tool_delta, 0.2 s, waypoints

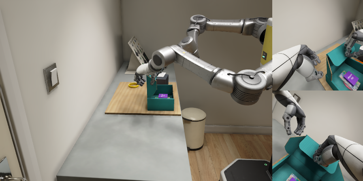R 103 399 1236, -38 93 -1, -93 -38 -3, 0, tips 18 45 134, 25 55 135, 6 53 135, -11 55 131. L 45 400 1096, 14 88 46, 90 8 -44, 29, tips 15 -28 134, 24 -73 135, 7 -73 135, -11 -74 131. Base. Camera 1449, -1 38 93, 100 3 0

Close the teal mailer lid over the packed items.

R498502509500500500500t501511496i498493497m500498499r500500500 L500499501500500500501t500500500i500500500m500500500r500500500 B500500500
